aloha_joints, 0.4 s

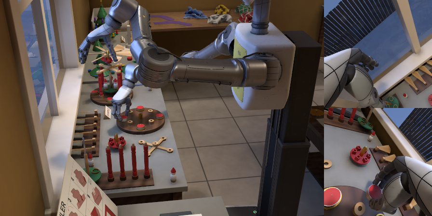R joints 26 49 -33 107 58 -61 -4, 626 -259 83, 0 0 -100, 70 72 0, 31, tips 14 25 134, 26 73 135, 7 72 135, -11 47 60. L joints 93 39 -59 103 65 -98 79, 675 11 489, 0 0 -100, -100 0 0, 104, tips 9 10 133, 25 -112 135, 6 -113 135, -11 -113 131. Torso joints 775. Base. Camera 468 1440 1015, -2 -89 -47, -100 3 -2
[1.628, 0.678, -1.031, 1.799, 1.142, -1.712, 1.374, 1.00, 0.009, 0.010, 0.133, 0.025, -0.112, 0.135, 0.006, -0.113, 0.135, -0.011, -0.113, 0.131, 0.462, 0.853, -0.582, 1.861, 1.011, -1.061, -0.068, 0.30, 0.014, 0.025, 0.134, 0.026, 0.073, 0.135, 0.007, 0.072, 0.135, -0.011, 0.047, 0.060, 0.775, 0.000, 0.000, 0.000]

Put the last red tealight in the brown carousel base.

[1.627, 0.680, -1.031, 1.800, 1.142, -1.712, 1.373, 1.00, 0.009, 0.010, 0.133, 0.025, -0.112, 0.135, 0.006, -0.113, 0.135, -0.011, -0.113, 0.131, 0.453, 0.906, -0.551, 1.703, 1.162, -0.988, -0.275, 0.16, 0.015, 0.037, 0.132, 0.025, 0.066, 0.134, 0.007, 0.068, 0.134, -0.011, 0.047, 0.060, 0.775, 0.000, 0.000, 0.000]
